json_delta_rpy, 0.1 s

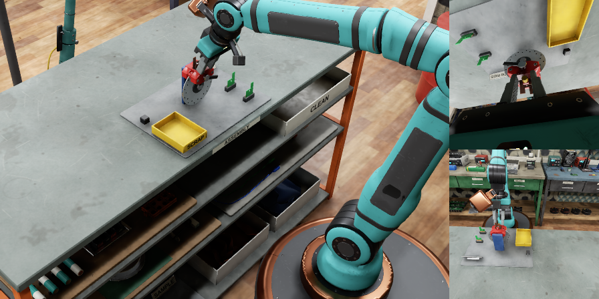R 563 90 154, 40 2 -91, -5 100 0, 26. Camera -399 1029 1071, 51 -54 -67, -70 -71 4

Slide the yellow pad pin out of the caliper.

{"arm": {"rotation": {"roll": 0.0, "pitch": 0.0, "yaw": -0.3}}}
